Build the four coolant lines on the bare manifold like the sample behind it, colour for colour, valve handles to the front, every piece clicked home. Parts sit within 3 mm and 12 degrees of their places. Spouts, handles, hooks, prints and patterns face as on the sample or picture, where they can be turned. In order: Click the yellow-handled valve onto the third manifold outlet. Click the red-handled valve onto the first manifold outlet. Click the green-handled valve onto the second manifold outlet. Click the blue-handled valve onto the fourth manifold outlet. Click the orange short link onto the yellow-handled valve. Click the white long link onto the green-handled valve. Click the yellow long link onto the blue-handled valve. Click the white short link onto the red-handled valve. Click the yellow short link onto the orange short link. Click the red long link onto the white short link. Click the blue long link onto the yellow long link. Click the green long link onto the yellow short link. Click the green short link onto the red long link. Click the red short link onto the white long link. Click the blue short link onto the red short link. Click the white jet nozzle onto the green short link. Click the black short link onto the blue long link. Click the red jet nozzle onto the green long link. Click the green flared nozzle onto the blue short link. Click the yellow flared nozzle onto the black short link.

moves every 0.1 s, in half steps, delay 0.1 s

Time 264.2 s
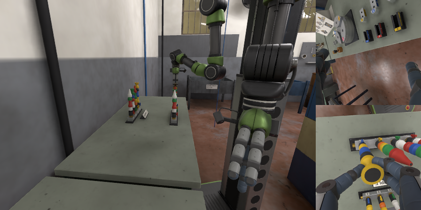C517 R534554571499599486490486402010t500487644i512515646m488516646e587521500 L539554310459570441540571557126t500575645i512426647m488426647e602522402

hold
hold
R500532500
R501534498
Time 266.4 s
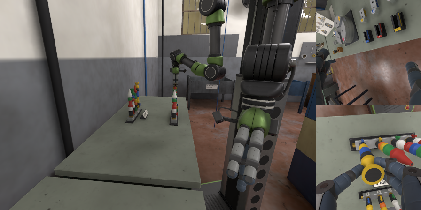C517 R534554571499599486490486402018t500484644i512518646m488520646e587522499 L538553311459570441540572557126t500575645i512426647m488426647e602523402

R504496502t500476501i500522500m500522500
R504484502i500517500m500515500
R504468502i500509500
R505446503t500496500
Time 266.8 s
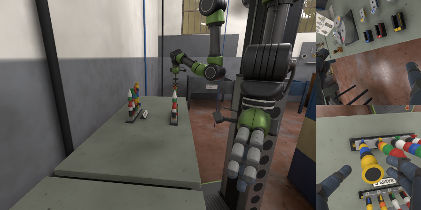C517 R535553571499599486490486402061t500461645i512539646m488540646e587522500 L538553311459570441540572557126t500575645i512426647m488426647e602523402

R512432508
R528438524
R550454539
R575468561
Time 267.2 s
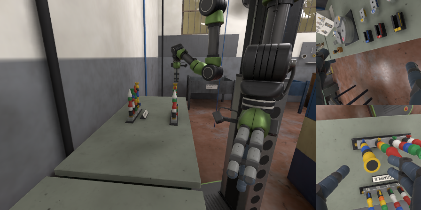C517 R537543573499599486490486402065t500459645i512541646m488540646e584522502 L538553311459570441540572557126t500575645i512426647m488426647e602523402

R594470575
R602470582
R601468579
R585478566
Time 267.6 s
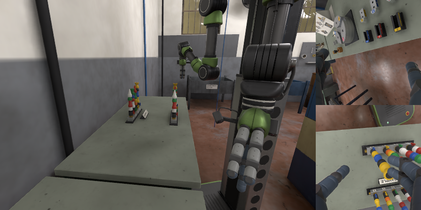C517 R551538585498599485490485402065t500458645i512541646m488540646e580522506 L538553311459570441540572557126t500575645i512426647m488426647e602523402

R565490549
R541508530
R521522515
R510520507
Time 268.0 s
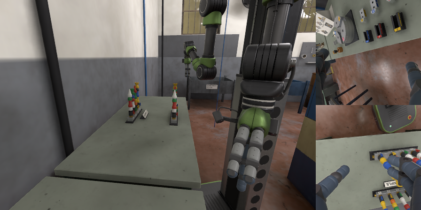C517 R561537593498599485490485402065t500458645i512541646m488540646e578523512 L538553311459570441540572557126t500575645i512426647m488426647e602523402

hold
hold
hold
hold
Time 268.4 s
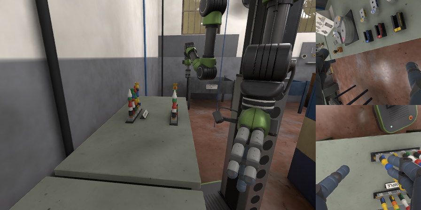C517 R562539594499599486490485402065t500458645i512541646m488540646e578523511 L538553311459570441540572557126t500575645i512426647m488426647e602523402

hold
hold
hold
hold
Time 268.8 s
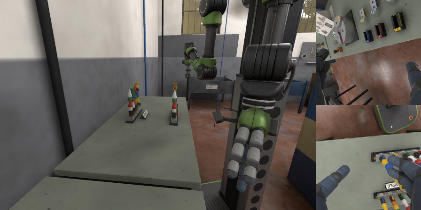C517 R562539594499599486490486402065t500458645i512541646m488540646e578523511 L538553311459570441540572557126t500575645i512426647m488426647e602523402

hold
hold
hold
hold
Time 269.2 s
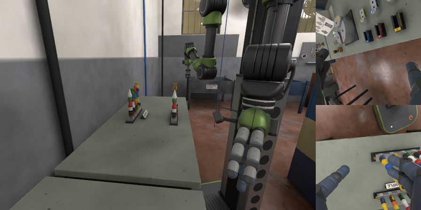C517 R562539594499599486490486402065t500458645i512541646m488540646e578523511 L538553311459570441540572557126t500575645i512426647m488426647e602523402

done
